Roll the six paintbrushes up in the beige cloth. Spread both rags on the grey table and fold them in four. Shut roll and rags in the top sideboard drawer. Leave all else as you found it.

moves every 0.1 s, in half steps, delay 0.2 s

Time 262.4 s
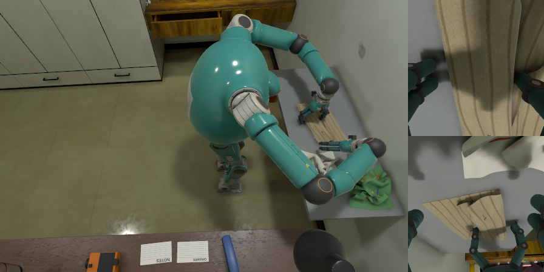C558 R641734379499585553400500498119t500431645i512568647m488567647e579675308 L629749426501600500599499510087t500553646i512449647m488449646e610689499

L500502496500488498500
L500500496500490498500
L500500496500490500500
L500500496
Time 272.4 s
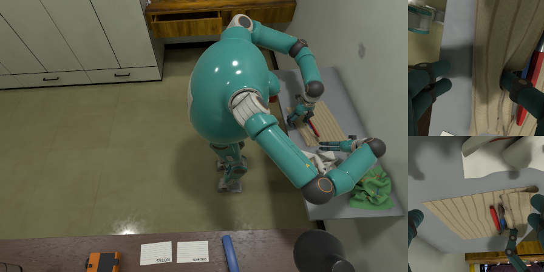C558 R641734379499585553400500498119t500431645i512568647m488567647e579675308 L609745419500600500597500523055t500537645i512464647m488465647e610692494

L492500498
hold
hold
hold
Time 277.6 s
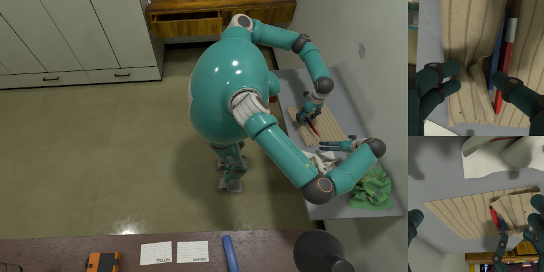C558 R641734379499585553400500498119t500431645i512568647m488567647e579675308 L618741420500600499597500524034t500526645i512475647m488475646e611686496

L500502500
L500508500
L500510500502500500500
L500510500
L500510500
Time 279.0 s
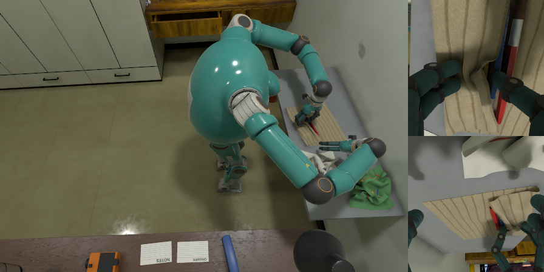C558 R641734379499585553400500498119t500431645i512568647m488567647e579675308 L618746420500600500597500523034t500526645i512475647m488475646e611688495

Lt500496500i500505500
Lt500496500i500505500m500504500
Lt500496500i500505500m500504500
Lt500496500i500505500
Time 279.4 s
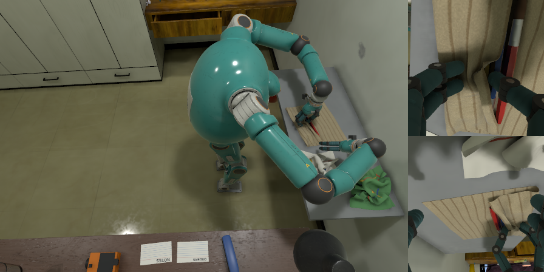C558 R641734379499585553400500498119t500431645i512568647m488567647e579675308 L618746420500600500597500523026t500522645i512480647m488479646e611688495

Lt500496501i500505500m500504501
Lt500496501i500505500m500504501
Lt500495500i500505500m500504500
Lt500494500i500505500m500506500
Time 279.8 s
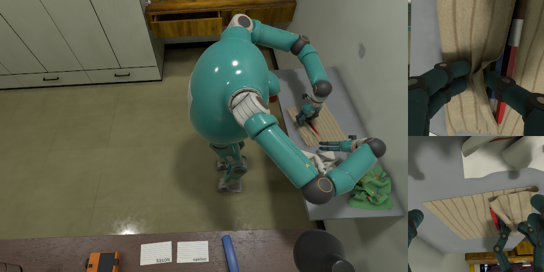C558 R641734379499585553400500498119t500431645i512568647m488567647e579675308 L618746420500600500597500523016t500517646i512485647m488483647e611688495

Lt500494500i500505500m500506500
Lt500495500i500506500m500506500
Lt500494500i500506500m500506500
Lt500494500i500506500m500506500
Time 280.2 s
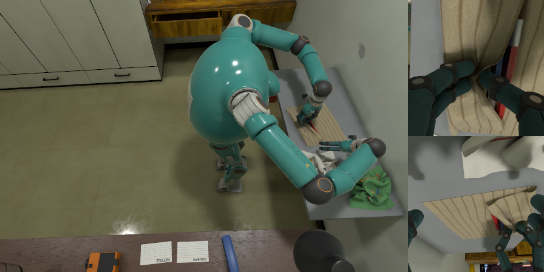C558 R641734379499585553400500498119t500431645i512568647m488567647e579675308 L618746420500600500597500523004t500511646i512491647m488489647e611688495

Lt500494499i500507499m500506499
Lm500507499
Lt500494497i500506497m500505498
Lt500487494i500510495m500510495
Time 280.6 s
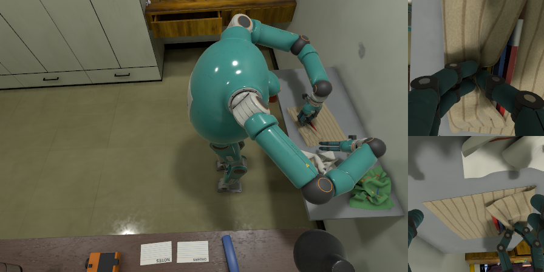C558 R641734379499585553400500498119t500431645i512568647m488567647e579675308 L618745420500600500597500523000t500508647i512494648m488492648e611688495

Lt500481491i500515493m500514493
Lt500480490i500516493m500515493
hold
hold
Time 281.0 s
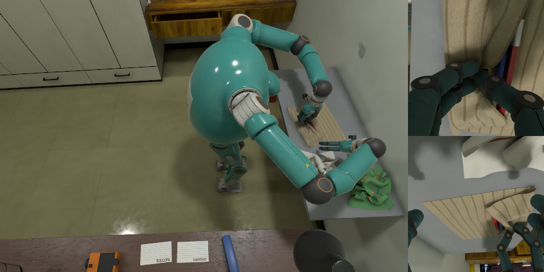C558 R641734379499585553400500498119t500431645i512568647m488567647e579675308 L618745420500600500597500523000t500507646i512495648m488495647e611688495

hold
hold
L500502498500502500500
hold
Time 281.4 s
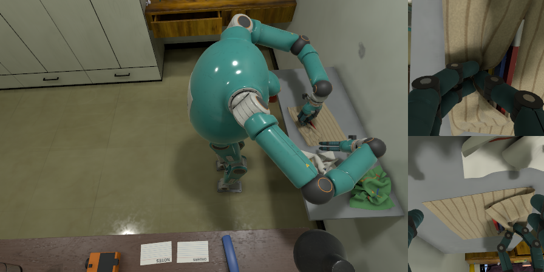C558 R641734379499585553400500498119t500431645i512568647m488567647e579675308 L618745420500600500597500524000t500507646i512495648m488495647e611688495

hold
hold
hold
hold
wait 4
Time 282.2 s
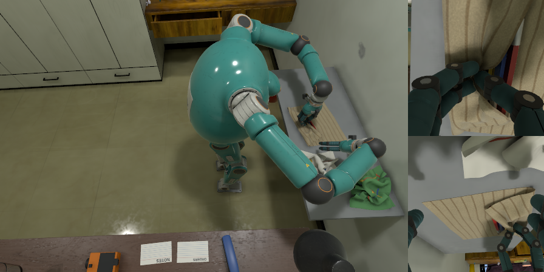C558 R641734379499585553400500498119t500431645i512568647m488567647e579675308 L618745420500600500597500523000t500507646i512495648m488495647e611688495

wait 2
L502498500
L502494500
L502490502
L502490502
L506492500500498500500
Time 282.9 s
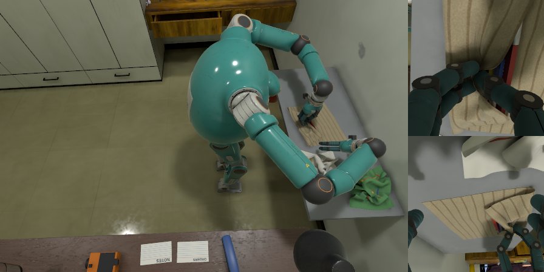C558 R641734379499585553400500498119t500431645i512568647m488567647e579675308 L618745420500600500597500523000t500506646i512495648m488495647e611687495

L506492500
L506492502
L508494502
L510496502
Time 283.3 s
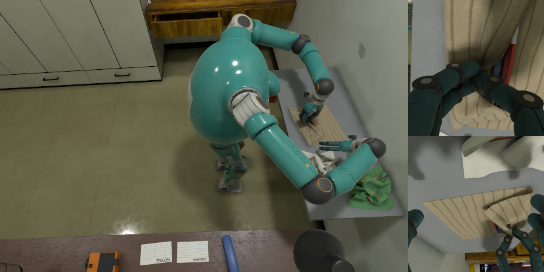C558 R641734379499585553400500498119t500431645i512568647m488567647e579675308 L619743420500600500597500524000t500506646i512495648m488495647e611686495

L510496502
L510496502
L512498502
L512500504
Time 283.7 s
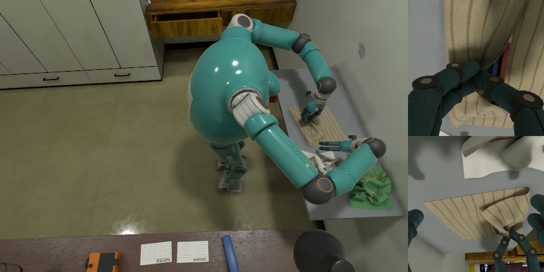C558 R641734379499585553400500498119t500431645i512568647m488567647e579675308 L621742421500600500597500523000t500506646i512495648m488495647e612685496

L512500504
L514500502
L514500502
L512500502
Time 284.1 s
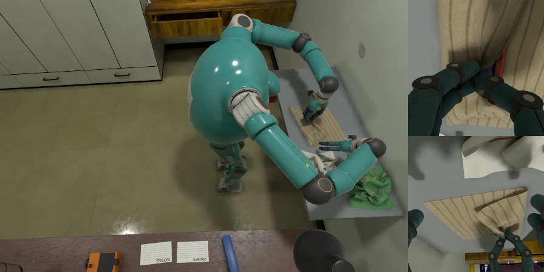C558 R641734379499585553400500498119t500431645i512568647m488567647e579675308 L624741422500600500597500524000t500506646i512495648m488495647e612685496

L512500502
L512502502
L512504504
L512506504
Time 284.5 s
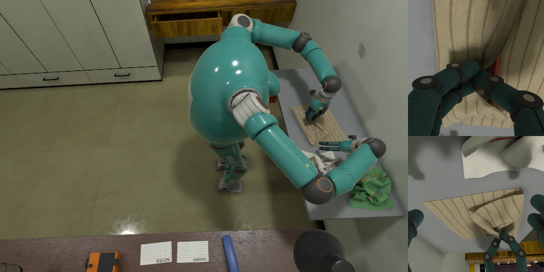C558 R641734379499585553400500498119t500431645i512568647m488567647e579675308 L626741422500600500597500524000t500506646i512495648m488495647e612684496

L510506502
L508506502
L508508502
L510508502
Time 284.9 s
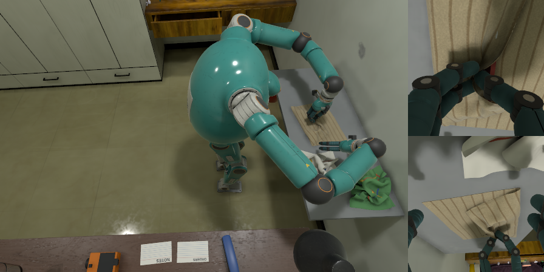C558 R641734379499585553400500498119t500431645i512568647m488567647e579675308 L629743423500600500597500524000t500506646i512495648m488495647e612684496

L508508502
L508508502
L508508502
L508506500
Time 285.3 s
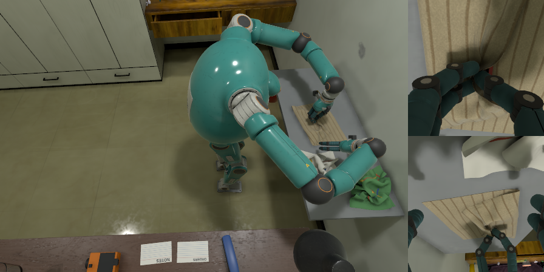C558 R641734379499585553400500498119t500431645i512568647m488567647e579675308 L631744423500600500597500523000t500507646i512495648m488495647e612685496

L506506500
hold
R500500500
hold
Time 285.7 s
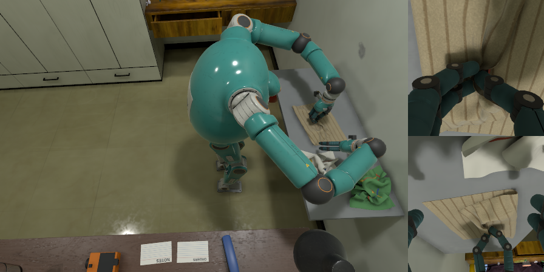C558 R641734379499585553400500498119t500431645i512568647m488567647e579675308 L632745424500600500597500523000t500507646i512495648m488495647e612685496

hold
L504502502t500487493i500509495m500508496
L508502502t500513501i500485501m500484502
L510502502t500539502i500457501m500463503
L510500502t500546502i500450500m500455502
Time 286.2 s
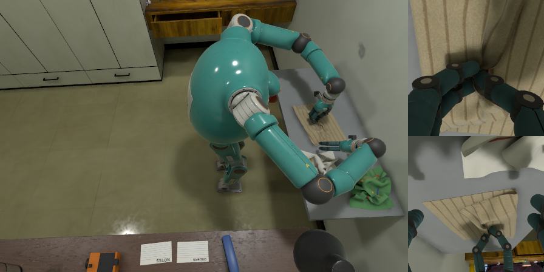C558 R641734379499585553400500498119t500431645i512568647m488567647e579675308 L632745424500600500597500523000t500507646i512495648m488495647e612685496

L510498502t500536499i500457497m500460498
L508500502t500522497i500467494m500470495
L508500502t500511497i500488497
L510498502i500499499m500495498
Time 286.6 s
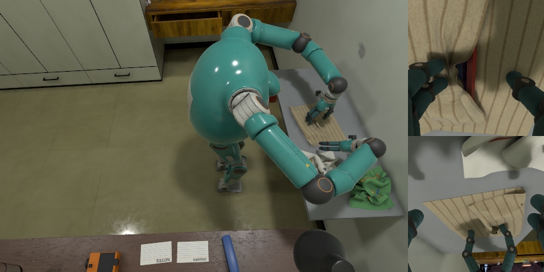C558 R641734379499585553400500498119t500431645i512568647m488567647e579675308 L635745424500600500597500523079t500548648i512451649m488454650e612685496

L510498502i500504501m500501500
L510496502m500503501
L508496502i500502501
L506496502
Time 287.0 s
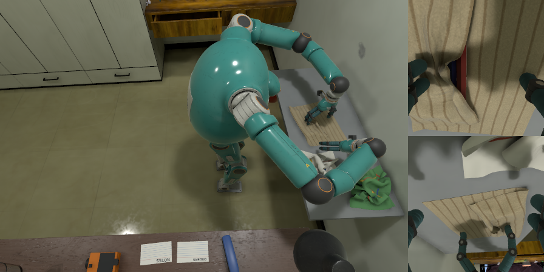C558 R641734379499585553400500498119t500431645i512568647m488567647e579675308 L636745425500600500597500524102t500559646i512440646m488440646e612684496

L504494502m500501500
L502490500
L500488500
L498488500
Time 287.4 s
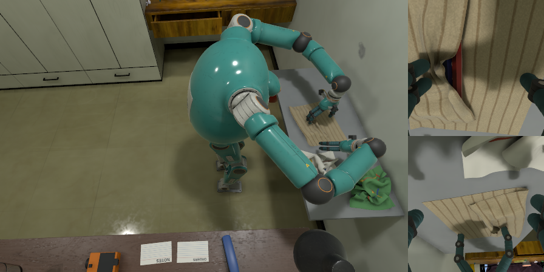C558 R641734379499585553400500498119t500431645i512568647m488567647e579675308 L638744425500600500597500524101t500559645i512442646m488441647e612683496

L496490500
L496490498
L496490498
L496490500
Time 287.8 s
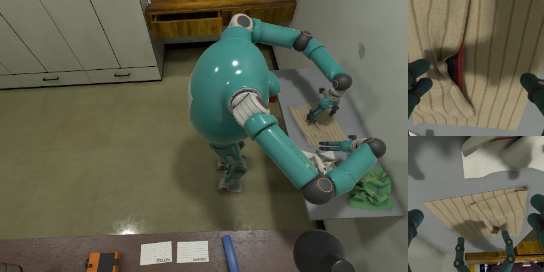C558 R641734379499585553400500498119t500431645i512568647m488567647e579675308 L638742425500600500597500524100t500559645i512442647m488442647e612682496

L492492502
L490496500
L490498500
L490500502
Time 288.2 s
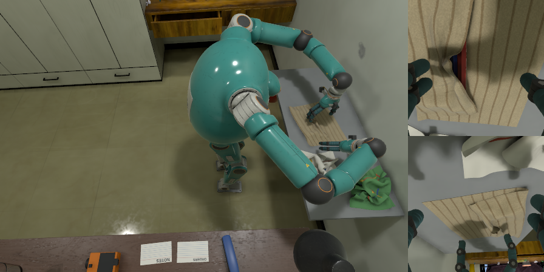C558 R641734379499585553400500498119t500431645i512568647m488567647e579675308 L636739425500600500597500524100t500559645i512442647m488442647e613681496

L488500502
L488500502
L488500502
L490502502
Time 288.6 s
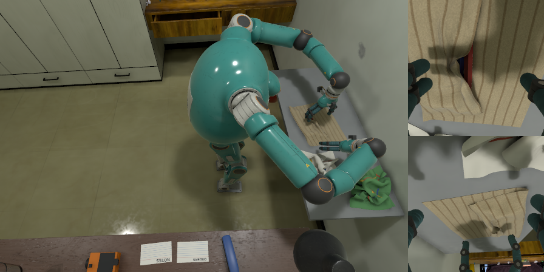C558 R641734379499585553400500498119t500431645i512568647m488567647e579675308 L634739425500600500597500524100t500559645i512442647m488442647e613682497

L490502502
L490500500
L490500500
L490500502
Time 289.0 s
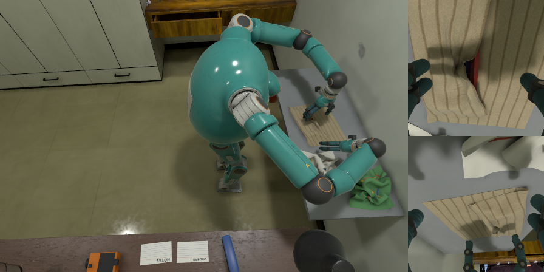C558 R641734379499585553400500498119t500431645i512568647m488567647e579675308 L632739425500600500597500524100t500559645i512442647m488442647e612682498

L490500502
L490500500
L492500500
L492500500
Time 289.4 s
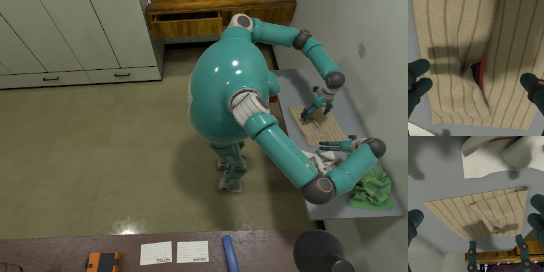C558 R641734379499585553400500498119t500431645i512568647m488567647e579675308 L629739426500600500597500524100t500559645i512442647m488442647e612682499

hold
hold
hold
L500502500
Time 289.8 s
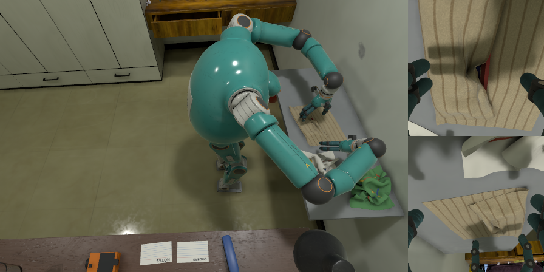C558 R641734379499585553400500498119t500431645i512568647m488567647e579675308 L628739426500600500597500524100t500559645i512442647m488442647e612683499

L500506500
L500510500
L500512500500502498500
L500512500
L498512500
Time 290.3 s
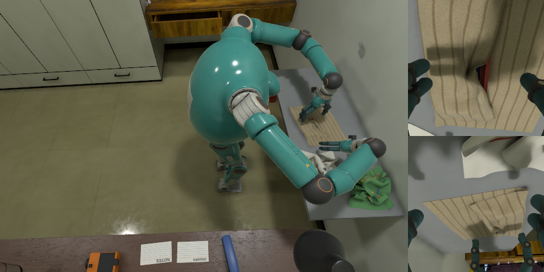C558 R641734379499585553400500498119t500431645i512568647m488567647e579675308 L628740426500600500597500524100t500559645i512442647m488442647e612683499

L498512500
L500512500
L500512500
L500512500500500498500
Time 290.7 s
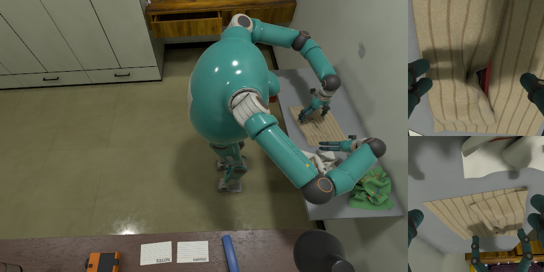C558 R641734379499585553400500498119t500431645i512568647m488567647e579675308 L628743426501600500597499523100t500559645i512442647m488442647e612685499

L500512500
L498510500
L498510500
L500500500
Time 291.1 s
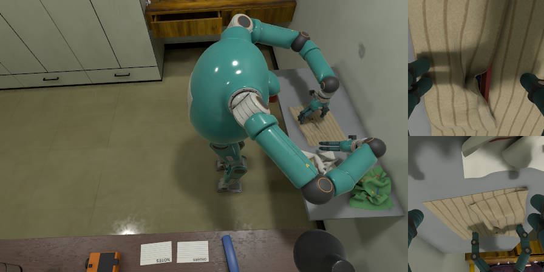C558 R641734379499585553400500498119t500431645i512568647m488567647e579675308 L628746426502600500597498523100t500559645i512442647m488442647e611686499

hold
hold
hold
Li500501500
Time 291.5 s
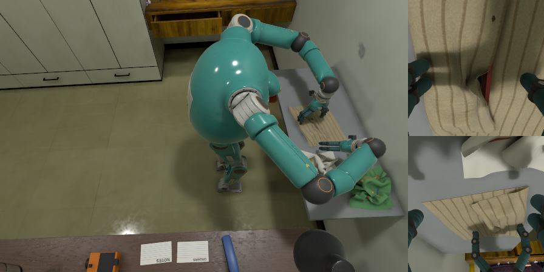C558 R641734379499585553400500498119t500431645i512568647m488567647e579675308 L627746426501600500597499523101t500559645i512441646m488441646e611686499

hold
hold
L498494500
L496490500500498498500i500501501
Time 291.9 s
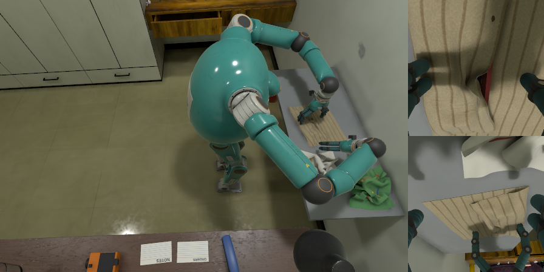C558 R641734379499585553400500498119t500431645i512568647m488567647e579675308 L628746426501600500597499523101t500559645i512441646m488442646e611686499

L494490498
L492494496
L488496496
L486498496i500500499
